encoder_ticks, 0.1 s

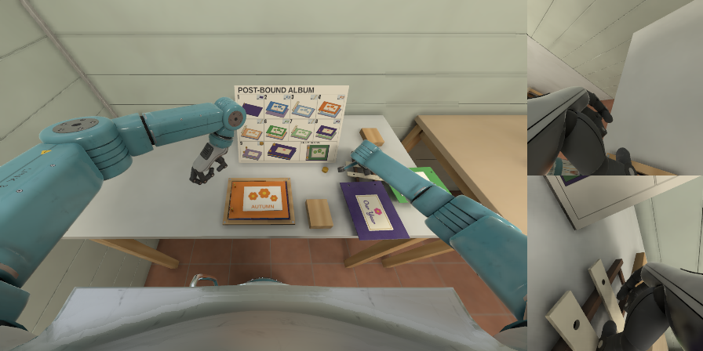R joints 46 34 -53 63 5 -63 36, 580 -427 851, -10 -52 -85, 98 -17 0, 22, tips 15 21 106, 16 73 108, 6 43 74. L joints 79 17 -91 71 86 -115 -169, 449 169 961, 1 -3 -100, 70 -71 3, 29, tips 17 -17 107, 16 -77 108, 6 -44 74. Torso joints 388. Base. Head 0 54. Camera 115 0 1434, 58 0 -81, 0 -100 0
2571,2434,1445,2760,2109,1330,2461,22,15,21,106,16,73,108,6,43,74,2951,2237,1009,2860,3022,738,126,29,17,-17,107,16,-77,108,6,-44,74,388,0,0,2048,2049,2666

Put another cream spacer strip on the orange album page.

2569,2434,1444,2759,2107,1333,2464,23,17,21,106,16,73,108,6,43,73,2952,2236,1009,2859,3022,737,126,29,16,-16,107,16,-77,108,6,-44,74,387,0,0,2048,2049,2666
